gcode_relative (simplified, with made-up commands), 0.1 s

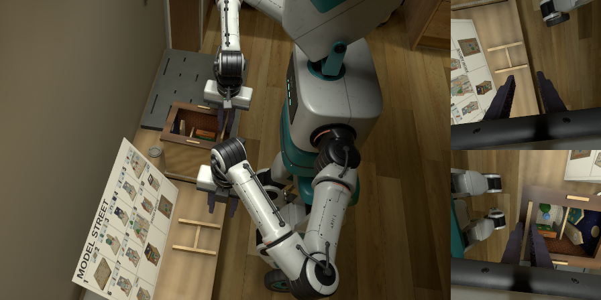R 322 28 225, 0 -1 -100, 98 -19 0, 14. L 323 313 231, 0 0 -100, -98 18 0, 42. Base. Camera 360 806 1207, -3 -57 -82, -100 -3 6

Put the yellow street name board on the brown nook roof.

T1 G91 G1 X0.0 Y0.1 Z8.9 A0.0 B0.0 C0.0 S19.8
